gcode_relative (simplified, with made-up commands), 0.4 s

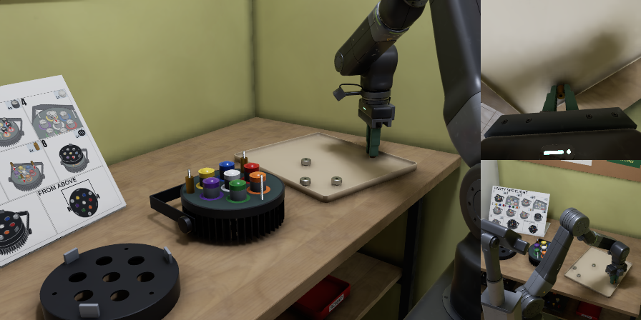R 455 -350 29, 0 0 -100, 71 -70 0, 14. Base. Camera -49 677 414, 64 -69 -34, -74 -67 -4

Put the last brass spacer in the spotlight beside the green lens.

G91 G1 X-1.5 Y20.2 Z54.6 A0.1 B-0.1 C-1.9 S0.0
